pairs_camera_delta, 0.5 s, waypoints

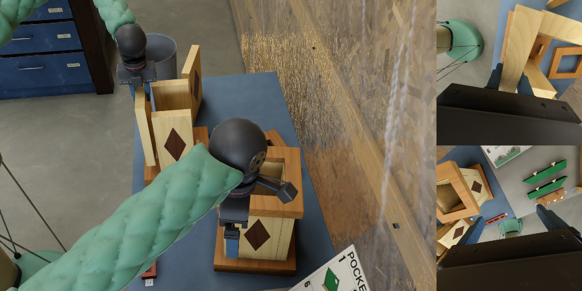R 32 145 771, 2 68 73, -12 73 -68, 110. L -240 -152 1305, 1 68 74, 99 -9 6, 30. Camera 1175, -2 -68 -73

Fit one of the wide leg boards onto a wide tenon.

R: position x=+0 y=+0 z=+0 rotation rx=+0.1 ry=+0.0 rz=+0.0 | L: position x=+6 y=-2 z=+25 rotation rx=+0.0 ry=+0.0 rz=+0.2 grip=-30
